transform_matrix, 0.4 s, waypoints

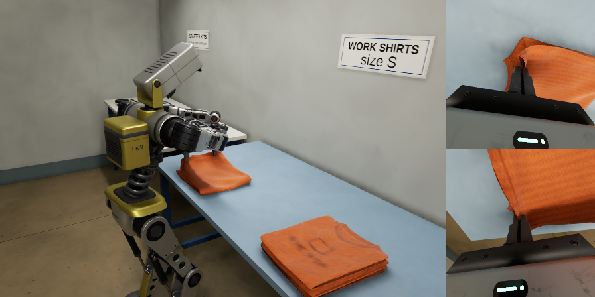R 353 212 76, 2 12 -99, -19 -97 -12, 3. L 521 179 77, 0 0 -100, -19 -98 0, 3. Base. Camera -574 -1118 724, 63 70 -34, 75 -66 2
right matrix: 0.982 -0.190 0.021 0.353 -0.191 -0.975 0.117 0.212 -0.002 -0.119 -0.993 0.076; gripper: 0.003
left matrix: 0.982 -0.189 -0.005 0.521 -0.189 -0.982 -0.001 0.179 -0.004 0.002 -1.000 0.077; gripper: 0.003
base: 0.000 0.000 0.000

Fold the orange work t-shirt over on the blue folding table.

right matrix: 0.982 -0.189 0.022 0.353 -0.191 -0.973 0.130 0.215 -0.003 -0.131 -0.991 0.058
left matrix: 0.982 -0.190 -0.006 0.522 -0.190 -0.982 -0.012 0.181 -0.004 0.013 -1.000 0.058; gripper: 0.002
